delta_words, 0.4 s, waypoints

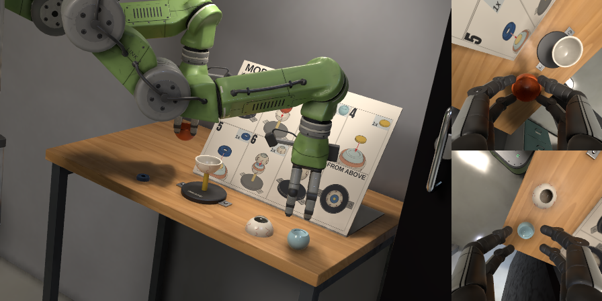R 230 574 1357, 0 100 0, 14 0 99, 45, tips 18 -31 147, 18 31 147, -18 31 147, -18 -31 147. L -14 534 1639, 0 100 1, -1 1 -100, 34, tips 19 25 146, 18 -25 146, -18 -25 146, -18 25 146. Base. Camera 667, 5 33 94, 99 -14 0

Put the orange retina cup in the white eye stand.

R right 0 open 2t500499501i500501500m500501500r500499500 L right 16 up 6 near 66 cw 7 close 14t500492498i500511497m500512497r500488497 B500500500
